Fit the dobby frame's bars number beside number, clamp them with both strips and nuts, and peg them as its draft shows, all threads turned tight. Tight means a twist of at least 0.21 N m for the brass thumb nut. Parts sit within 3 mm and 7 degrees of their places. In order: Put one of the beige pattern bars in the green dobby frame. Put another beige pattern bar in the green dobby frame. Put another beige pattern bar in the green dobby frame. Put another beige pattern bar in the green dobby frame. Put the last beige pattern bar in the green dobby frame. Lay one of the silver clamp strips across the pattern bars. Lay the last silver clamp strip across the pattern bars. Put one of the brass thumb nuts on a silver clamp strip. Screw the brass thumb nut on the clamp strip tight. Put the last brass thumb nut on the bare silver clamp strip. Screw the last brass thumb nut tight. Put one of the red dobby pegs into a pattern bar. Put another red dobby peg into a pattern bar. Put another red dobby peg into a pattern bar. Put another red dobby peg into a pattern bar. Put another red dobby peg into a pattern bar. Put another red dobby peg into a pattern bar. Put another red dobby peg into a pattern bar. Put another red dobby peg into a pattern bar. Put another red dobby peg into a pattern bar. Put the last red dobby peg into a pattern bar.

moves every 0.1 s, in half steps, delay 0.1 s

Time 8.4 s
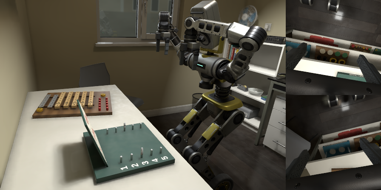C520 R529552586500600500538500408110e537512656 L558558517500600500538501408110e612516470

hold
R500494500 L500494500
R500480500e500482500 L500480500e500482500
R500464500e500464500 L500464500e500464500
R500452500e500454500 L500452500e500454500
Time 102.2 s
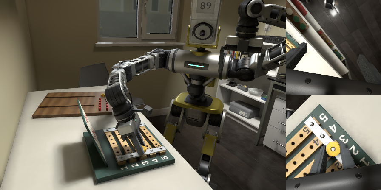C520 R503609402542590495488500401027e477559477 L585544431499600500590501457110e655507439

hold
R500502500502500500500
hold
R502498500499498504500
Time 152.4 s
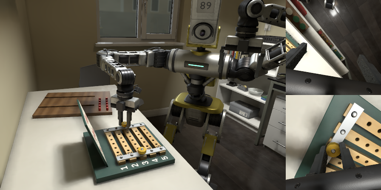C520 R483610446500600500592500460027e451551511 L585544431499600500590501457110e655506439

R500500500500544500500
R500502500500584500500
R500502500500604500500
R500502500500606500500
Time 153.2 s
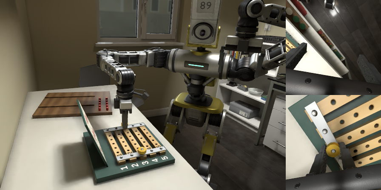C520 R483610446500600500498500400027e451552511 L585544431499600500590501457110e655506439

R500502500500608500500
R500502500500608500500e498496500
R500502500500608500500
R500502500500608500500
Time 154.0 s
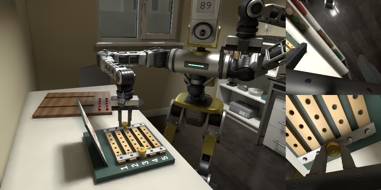C520 R483610446500600500400500502027e451552511 L585544431499600500590501457110e655506439

R500502500500608500500
R500502500500608500500
R500502500500608500500e500498498
R500502500500606500500
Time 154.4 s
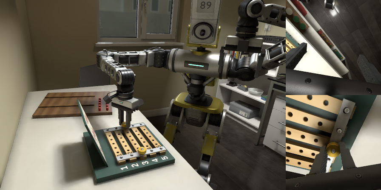C520 R483610446500600500431500572027e451552511 L585544431499600500590501457110e655506439

R500502500500606500500
R500502500500608500500
R500502500500608500500
R500502500500608500500e500496500 Le500500502
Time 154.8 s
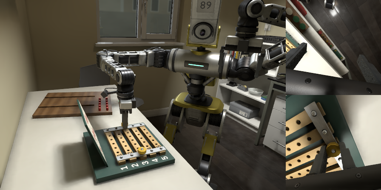C520 R483610446500600500502500600027e451552511 L585544431499600500590501457110e655506439

R500502500500608500500
R500502500500600500500
R500502500500564500500
R500502500500526500500
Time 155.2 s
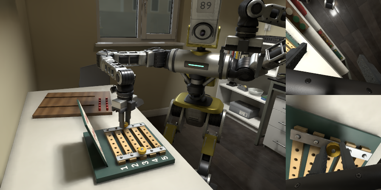C520 R483610446500600500568500573027e451552511 L585544431499600500590501457110e655506440

hold
hold
R500502500500498500510
hold
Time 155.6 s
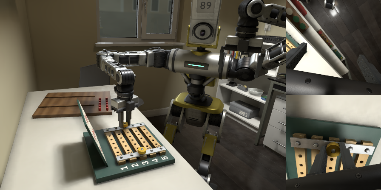C520 R483610446500600500572500569027e451552511 L585544431499600500590501457110e655506440

hold
hold
R500498500500492500500
R500498500500456500500
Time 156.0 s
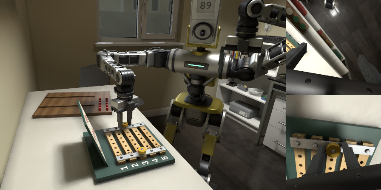C520 R483610446500600500571500570037e451552511 L585544431499600500590501457110e655506440

R500498500500418500500
R500500500500398500500
R500500500500392500500e500496498
R500500500500392500500
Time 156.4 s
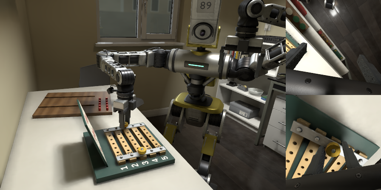C520 R483610446500600500530500595037e451552511 L585544431499600500590501457110e655506440

R500500500500392500500
R500500500500392500500
R500500500500392500500
R500500500500394500500
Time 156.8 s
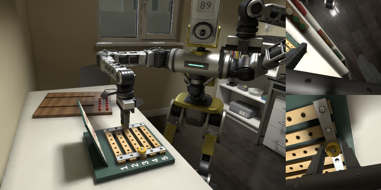C520 R483610446500600500445500583037e451552511 L585544431499600500590501457110e655506440

R500500500500394500500e498494500
R500500500500392500500
R500500500500392500500
R500500500500392500500
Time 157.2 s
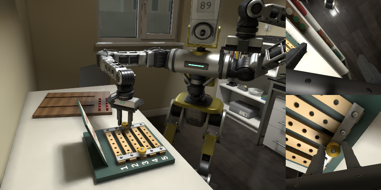C520 R483610446500600500402500520037e451551511 L585544431499600500590501457110e655506440

R500500500500392500500
R500500500500392500500
R500500500500392500500e498496500
R500500500500392500500
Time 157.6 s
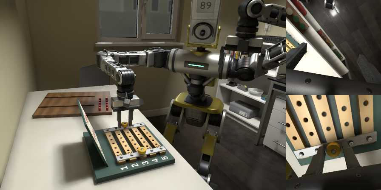C520 R483610446500600500417500445037e451552511 L585544431499600500590501457110e655506440

R500500500500394500500
R500500500500394500500
R500500500500392500500
R500500500500392500500
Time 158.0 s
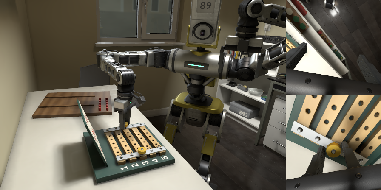C520 R483610446500600500480500402037e451552511 L585544431499600500590501457110e655506440

R500500500500392500500e498496500
R500500500500392500500
R500500500500392500500
R500500500502392500500
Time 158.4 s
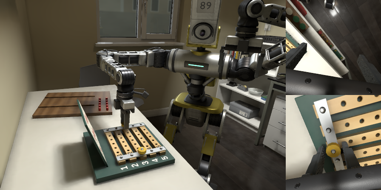C520 R483610446500600499555500417037e451552511 L585544431499600500590501457110e655506440

R500500500502394500500
R500500500500394500500
R500500500500400500500e498496500
R500500500500436500500
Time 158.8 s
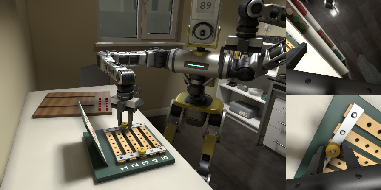C520 R483610446500600500598500479037e451552511 L585544431499600500590501457110e655506440

R500500500500474500500
hold
hold
R500500500500502500463
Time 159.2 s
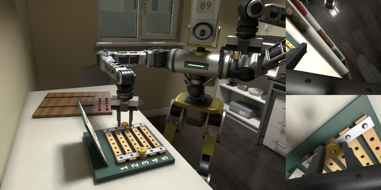C520 R483610446500600500600500499037e451551511 L585544431499600500590501457110e655506440

hold
hold
hold
R500500500500506500500
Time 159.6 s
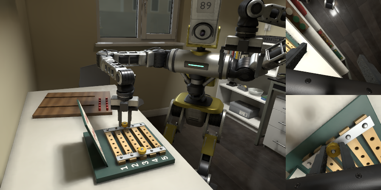C520 R483610446500600500600500498027e451551511 L585544431499600500590501457110e655506440

R500500500500544500500
R500502500500584500500
R500502500500604500500
R500502500500606500500e500496500 Le500500502
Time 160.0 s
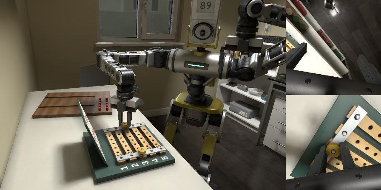C520 R483610446500600500591500459027e451552511 L585544431499600500590501457110e655506440

R500502500500606500500
R500502500500608500500
R500502500500608500500
R500502500500608500500
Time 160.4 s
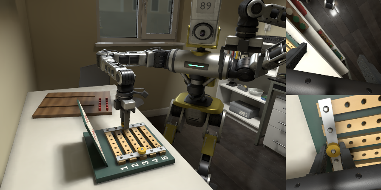C520 R483610446500600500527500404027e451552511 L585544431499600500590501457110e655506440

R500502500500608500500e498498500
R500502500500608500500
R500502500500608500500
R500502500500608500500
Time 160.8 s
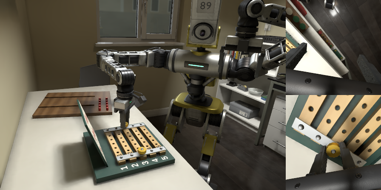C520 R483610446500600500451500413027e451552511 L585544431499600500590501457110e655506440

R500502500500608500500
R500502500500608500500e498496500
R500502500500608500500
R500502500500608500500
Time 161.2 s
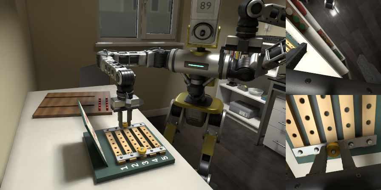C520 R483610446500600500404500473027e451551511 L585544431499600500590501457110e655506440

R500502500500608500500
R500502500500608500500
R500502500500608500500e498498500
R500502500500608500500
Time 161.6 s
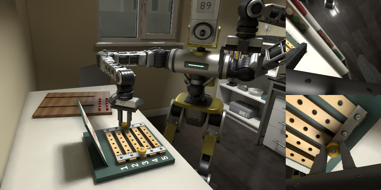C520 R483610446500600500413500549027e451552511 L585544431499600500590501457110e655506440

R500502500500606500500
R500502500500606500500
R502502500500608500500
R502502500500608500500e498498500
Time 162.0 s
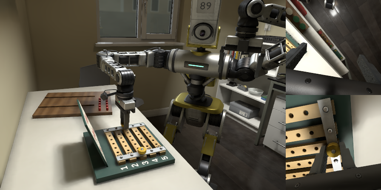C520 R483610446500600500473500596027e451552511 L585544431499600500590501457110e655506440

R502502500500608500500
R502502500500608500500
R502502500500608500500
R500502500500600500500e498498498
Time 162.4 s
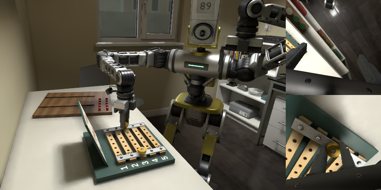C520 R483610446500600500549500587027e451552511 L585544431499600500590501457110e655506440

R500502500500564500500
hold
R500502500500504500500
hold
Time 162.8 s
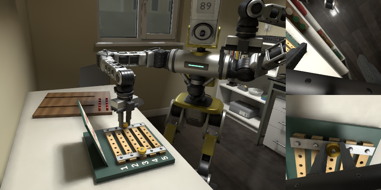C520 R483610446500600500572500569027e451552511 L585544431499600500590501457110e655506440

R500502500500500500510
hold
hold
hold
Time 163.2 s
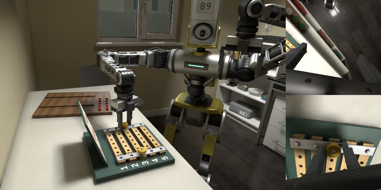C520 R483611446500600500572500569037e451552511 L585544431499600500590501457110e655506440

R500498500500492500500
R500498500500456500500
R500498498500416500500
R500500500500396500500
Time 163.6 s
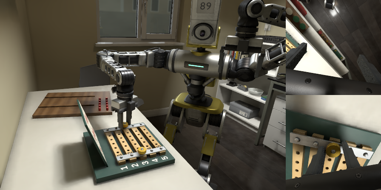C520 R483610446500600500548500588037e451552511 L585544431499600500590501457110e655506440

R500500500500392500500
R500500500500392500500e498496500
R500500500500392500500
R500500500500394500500
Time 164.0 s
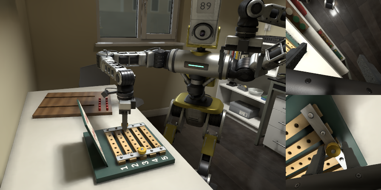C520 R483610446500600500471500596037e451552511 L585544431499600500590501457110e655506440

R500500500500394500500
R500500500500392500500
R500500500500392500500e498496500
R500500500500392500500
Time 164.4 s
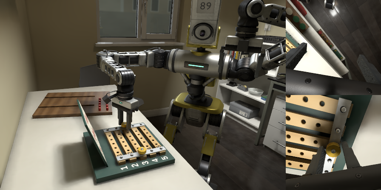C520 R483610446500600500417500556037e451552511 L585544431499600500590501457110e655506440

R500500500500392500500
R500500500500392500500
R500500500500392500500
R500500500500392500500e498496500
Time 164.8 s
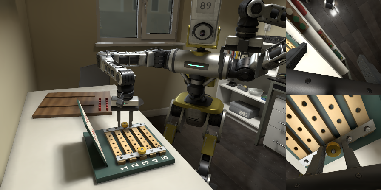C520 R483610446500600500404500471037e451552511 L585544431499600500590501457110e655506440

R500500500500394500500
R500500500500394500500
R500500500500392500500
R500500500500392500500
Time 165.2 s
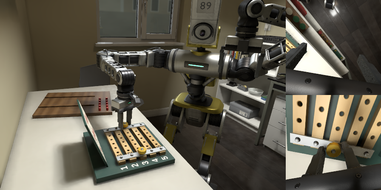C520 R483610446500600500452500412037e451552511 L585544431499600500590501457110e655506440

R500500500500392500500
R500500500500392500500e500496498
R500500500500392500500 Le499506496
R500500500500392500500
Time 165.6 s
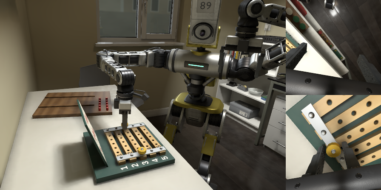C520 R483610446500600499529500404037e451552511 L585544431499600500590501457110e655506440

R500500500502394500500
R500500500500394500500e498496498
R500500500500392500500
R500500500500392500500
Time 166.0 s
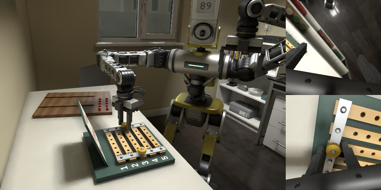C520 R483610446500600500583500444037e451552511 L585544431499600500590501457110e655507439

R500500500502400500500
R500500500500436500500
R500500500500476500500
R500500500500496500500
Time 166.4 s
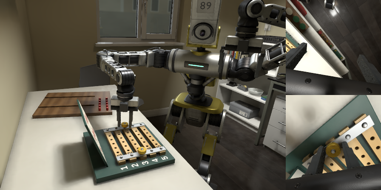C520 R483610446500600500600500498037e451552511 L585544431499600500590501457110e655506439

hold
R500500500500500500463
hold
hold
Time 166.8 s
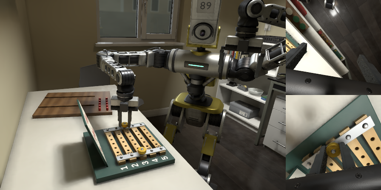C520 R483610446500600500600500499027e451552511 L585544431499600500590501457110e655506439

hold
R500500500500508500500
R500500500500544500500
R500500500500584500500e498498500
R500502500500604500500
